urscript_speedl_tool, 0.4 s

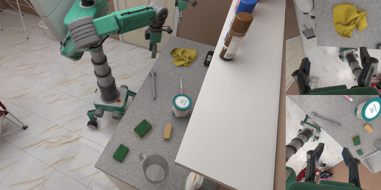R 29 684 746, -9 99 -9, 16 -8 -98, 51. L 238 771 1187, 0 100 0, -16 0 -99, 116. Base. Camera 1029, -3 82 57, 100 3 0

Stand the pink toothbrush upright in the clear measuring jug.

speedl(in_tool([0.180, 0.004, 0.031, -0.22, -0.18, -0.68]), a=5) # right
rq_move(164) # right
speedl(in_tool([0.000, 0.000, 0.000, 0.00, 0.00, 0.00]), a=5) # left
rq_move(0) # left
set_base([0.000, 0.000, 0.000])
